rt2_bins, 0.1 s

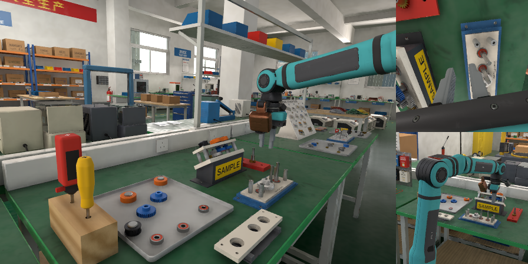R 571 -356 142, 0 1 -100, -97 23 0, 24. Camera 500 513 340, 36 -91 -19, -93 -37 4

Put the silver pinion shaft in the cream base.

0 135 111 127 127 128 135 200
